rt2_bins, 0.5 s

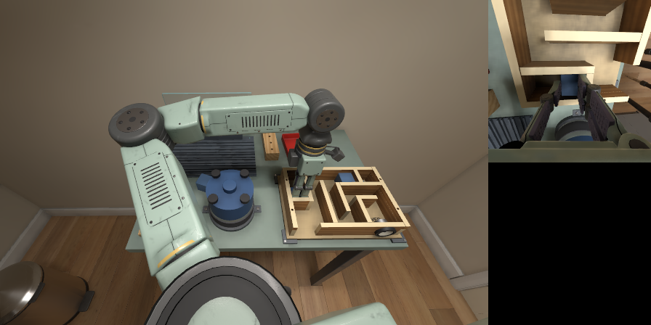R 499 -248 74, -10 2 -99, -97 23 10, 28. Base. Head -14 49. Camera 232 -19 542, 64 -16 -75, -24 -97 0

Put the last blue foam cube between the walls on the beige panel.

0 130 127 141 128 128 128 196 128 128 128 128 128
